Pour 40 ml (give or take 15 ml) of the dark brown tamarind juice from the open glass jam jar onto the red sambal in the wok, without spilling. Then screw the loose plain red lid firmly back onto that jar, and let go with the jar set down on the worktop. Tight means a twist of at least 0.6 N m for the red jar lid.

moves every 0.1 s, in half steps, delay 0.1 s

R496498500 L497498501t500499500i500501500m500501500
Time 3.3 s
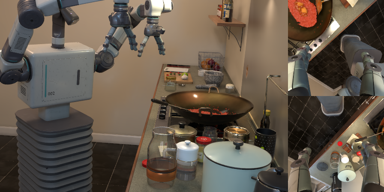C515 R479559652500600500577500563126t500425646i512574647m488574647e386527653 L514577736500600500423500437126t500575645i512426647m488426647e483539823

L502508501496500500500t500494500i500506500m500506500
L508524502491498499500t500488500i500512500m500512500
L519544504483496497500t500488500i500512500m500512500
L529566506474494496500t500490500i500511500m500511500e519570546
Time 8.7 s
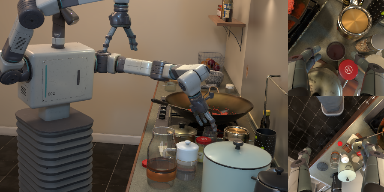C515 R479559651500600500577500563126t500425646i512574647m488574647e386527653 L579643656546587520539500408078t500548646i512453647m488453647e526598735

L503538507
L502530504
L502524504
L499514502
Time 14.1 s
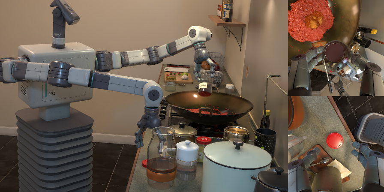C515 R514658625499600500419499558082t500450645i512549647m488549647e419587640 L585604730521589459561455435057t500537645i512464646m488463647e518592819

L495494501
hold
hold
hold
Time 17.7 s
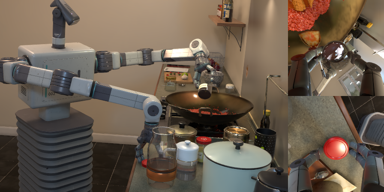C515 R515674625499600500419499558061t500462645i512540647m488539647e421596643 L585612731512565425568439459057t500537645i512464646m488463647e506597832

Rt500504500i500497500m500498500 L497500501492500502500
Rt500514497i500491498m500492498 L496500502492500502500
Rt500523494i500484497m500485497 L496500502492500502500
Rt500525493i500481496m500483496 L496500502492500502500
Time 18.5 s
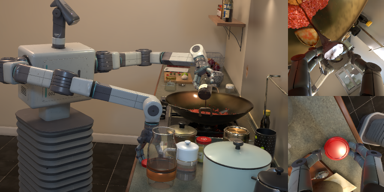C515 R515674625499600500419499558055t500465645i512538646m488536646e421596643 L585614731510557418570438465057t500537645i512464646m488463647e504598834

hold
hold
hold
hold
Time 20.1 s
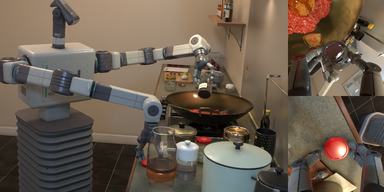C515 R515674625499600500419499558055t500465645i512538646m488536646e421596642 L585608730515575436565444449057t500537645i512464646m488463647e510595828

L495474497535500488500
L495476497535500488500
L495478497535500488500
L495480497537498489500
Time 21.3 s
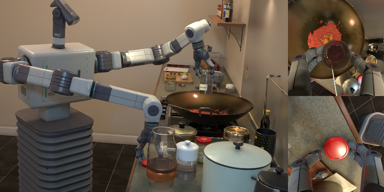C515 R515674625499600500419499558055t500465645i512538646m488536646e421596642 L585602732536593510557487419057t500537645i512464646m488463647e527587801

L495500504528500491500e504474477
L496500502520500493500e500472484
L496496502511500497500
hold
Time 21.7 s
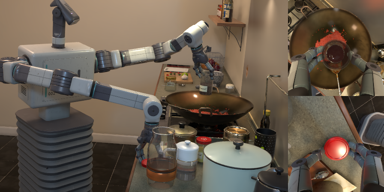C515 R515674625499600500419499558055t500465645i512538646m488536646e421596643 L586602733540588526556499417057t500537645i512464646m488463647e528583799

hold
hold
hold
L496496500501500498500
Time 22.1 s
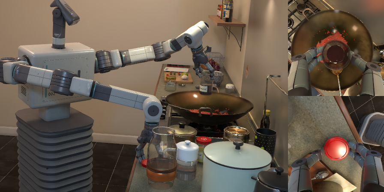C515 R515674625499600500419499558055t500465645i512538646m488536646e421596642 L586602733541587528556500417057t500537645i512464646m488463647e528583799

hold
hold
R495484501 L487490483500506500500
R495470501 L475486464500510500500
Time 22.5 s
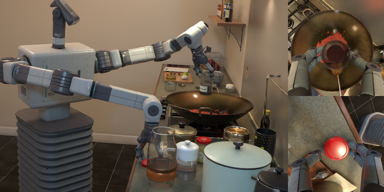C515 R515674625499600500419499558055t500465645i512538646m488536646e421596642 L586603733541587528556500417057t500537645i512464646m488463647e528583799

R494454499 L462482440499516502500
R489448498 L453480423499522502500
R476442493 L447476410499526502500
R458438484e465454461 L444476403499528502500
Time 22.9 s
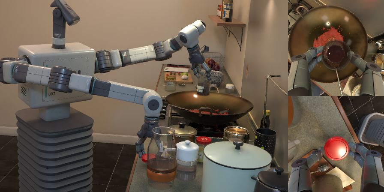C515 R514665625500600500419500558055t500465645i512538646m488536646e418589638 L579600719544587522544501410057t500537645i512464646m488463647e530580790

R438440475e447450445 L442476402499528502500
R425442469e433450441 L441476404499528502500
R418446462e431456444 L443476405499528502500e499464436
R416448457e428460450 L444476403498528503500e496462437
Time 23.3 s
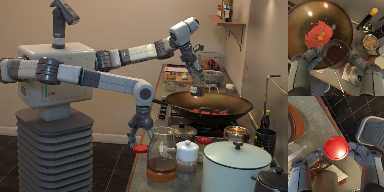C515 R501653619500600500419500558055t500465645i512538646m488536646e403577624 L567596698546588513525501403057t500537645i512464646m488463647e531574777

R419454449e431470459 L443478408499528502500e494472436
R423460442e436480464 L440486410499528502500e493480433
R425466434e440488468 L435492410499528502500
R428472426e444492473 L431498412497528501500
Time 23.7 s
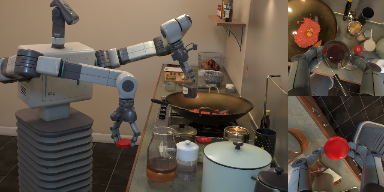C515 R485644607500600500419500558055t500465645i512538646m488536646e388571616 L556593678546589503505501400057t500537645i512464646m488463647e529569764

R432474427e449494476 L426506414498528499500
R441476434e460498481 L423510419498528499500
R453484451e474502489 L421518422500528500500
R467486466 L422518423500528500500
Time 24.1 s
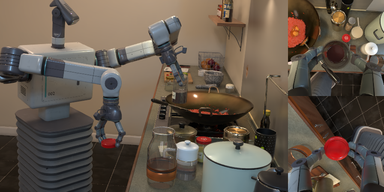C515 R474640593500600500419500558055t500465645i512538646m488536646e379570612 L543595661546589495487500401057t500537645i512464646m488463647e528568755

R480490483 L425520422500528500500
R493496496 L427522424499528502500
L428534426499528502500
L433550432498524499500
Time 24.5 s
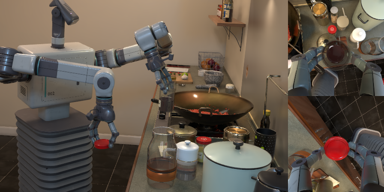C515 R470639588500600500419500558055t500465645i512538646m488536646e376570611 L526601642543589485465501406057t500537645i512464646m488463647e523569739

L447570445498520499500
L458586456500516500500
L473600467500512500500
L479600476497508501500
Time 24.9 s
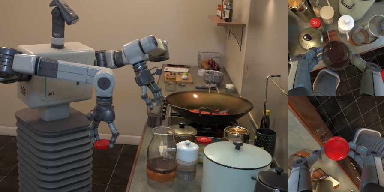C515 R470639588500600500419500558055t500465645i512538646m488536646e376570611 L516618630541589479453501412057t500537645i512464646m488463647e522576731

L484598484497506501500e503558483
L487592487500506500500
L492578493
L496566500t500475494i500519497m500522495
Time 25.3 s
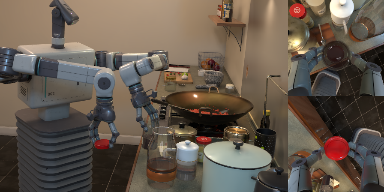C515 R470639589500600500419500558055t500465645i512538646m488536646e376570611 L513637626539589477449500414057t500537645i512464646m488463647e522584728

R496496502 L498554503
L498542503
L498532503
L498524503
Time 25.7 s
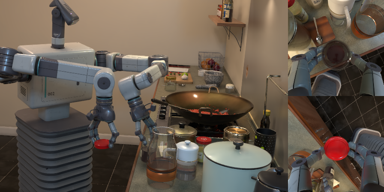C515 R470639588500600500419500558055t500465645i512538646m488536646e375570611 L513651626539589477449501414057t500537645i512464647m488463647e522591727

L499510502
hold
hold
hold
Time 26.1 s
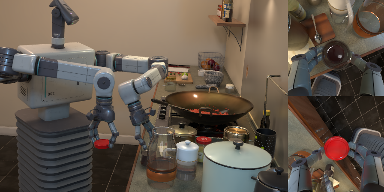C515 R469639589500600500419500558055t500465645i512538646m488536646e375570611 L513653626539589477449500414057t500538645i512464647m488463646e522591727

hold
R501498503
R503498502
hold
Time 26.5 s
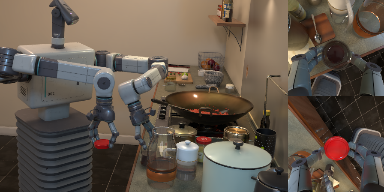C515 R470639589500600500419500558055t500465645i512538646m488536646e376570611 L513653626539589477449500414057t500538645i512464647m488463646e522591727

hold
hold
L499500502t500487498i500510499m500511498
Lt500500499i500501500m500501500
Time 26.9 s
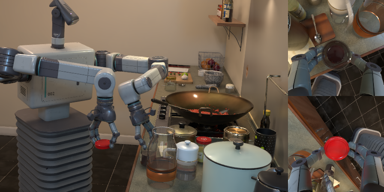C515 R470639588500600500419500558055t500465645i512538646m488536646e376570611 L513653626539589477449500414057t500538645i512464647m488463646e522591727

Lt500501500i500499500m500499500
Lt500501500i500498500m500498500
Lt500501500i500498500m500498500
Lt500502500i500497500m500497500
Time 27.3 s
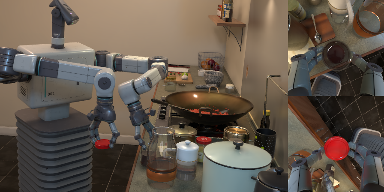C515 R470639588500600500419500558055t500465645i512538646m488536646e376570611 L513654626539589477449500414061t500540645i512462647m488461646e522592727

Lt500508500i500491500m500492500
Lt500508500
Lm500495500
hold
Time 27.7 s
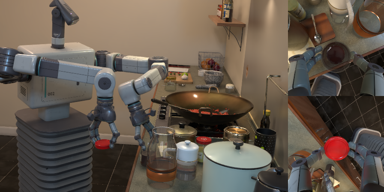C515 R470639588500600500419500558055t500465645i512538646m488536646e376570611 L513654626539589477449500414073t500546645i512456647m488455647e522592727

hold
Lt500500501
L499498502496500495500
L498502503491502488500
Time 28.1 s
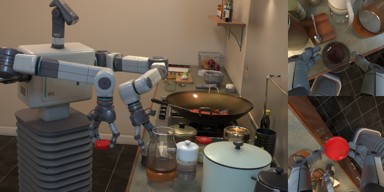C515 R470639588500600500419500558055t500465645i512538646m488536646e376570611 L513654625540589477449500414078t500549645i512453647m488454647e522592727

L495508504488502481500
L495510504482502475500
L495512504480502472500
L495512504481502470500
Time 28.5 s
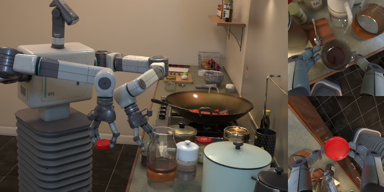C515 R470639588500600500419500558055t500465645i512538646m488536646e376570611 L513656626552579467448499415078t500548646i512453647m488454647e523591728

L493512503481504470500
L495512504479504469500
L497512505479502469500
L495512504481502470500
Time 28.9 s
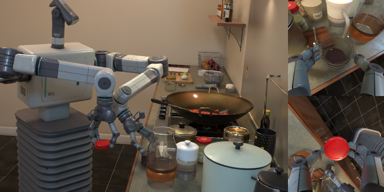C515 R470639588500600500419500558055t500465645i512538646m488536646e376570611 L513658626567560456445499416078t500548646i512453647m488454647e522592726

L493514503481504470500e483504474
L495514504480504472500e477494468
L496512502480502472500e471488459
L498512503479502469500e465492453
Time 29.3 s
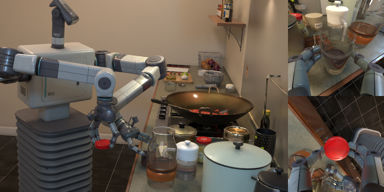C515 R470639588500600500419500558055t500465645i512538646m488536646e376570611 L513661626576538447443499418078t500548646i512453647m488454647e518591720

L496514502480502472500e458492449
L496510502484502476500e452482448
R498496503 L499504502489502484500e459480459
hold
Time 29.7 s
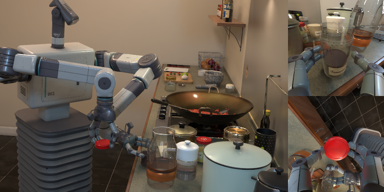C515 R470639588500600500419500558055t500465645i512538646m488536646e376570611 L512664626580516442441500419078t500548646i512453647m488454647e509587710

hold
hold
hold
hold
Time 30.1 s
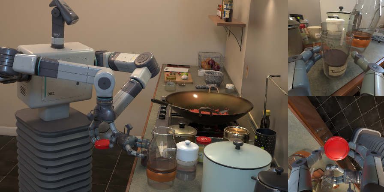C515 R470639589500600500419500558055t500465645i512538646m488536646e376570611 L512664626580514442441500419078t500548646i512453647m488454647e509587710

L500498504
L501498505
hold
hold
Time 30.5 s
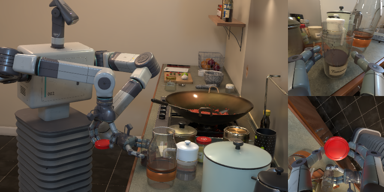C515 R470639588500600500419500558055t500465645i512538646m488536646e376570611 L513664626580514442441500419078t500548646i512453647m488454647e509587710

hold
R511496513 Lt500496500i500504500m500505500
R526494527 Lt500490500i500510500m500510500
R543490545499500502500 Lt500489500i500512500m500512500
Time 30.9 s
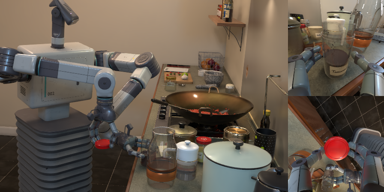C515 R471639590500600500419500558055t500465645i512538646m488536646e378570612 L513664626580514442441500419075t500547646i512455647m488455647e509587710

R554488558498500503500e562498525 Lt500490500i500512500m500512500
R566488570e572494536 Lt500497500i500507500m500503500
R569488572496500502500e573500541 Lt500492498i500505499m500506499
R571486573496500502500e577506546 Lt500482496i500511498m500513498
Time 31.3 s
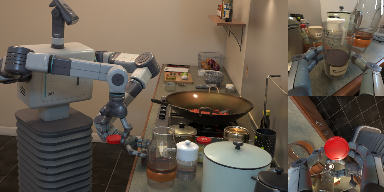C515 R482637600498600500419499558055t500465645i512538646m488536646e387569616 L513664626580514442441500419061t500540646i512463647m488462647e509587710

R571488573498500503500e580510553 Lt500474493i500516496m500519496
R573490572e585516560 Lt500475494
R572496567497500501500e582520566 Lt500474494i500519496m500521496
R575508557497500501500e589536577
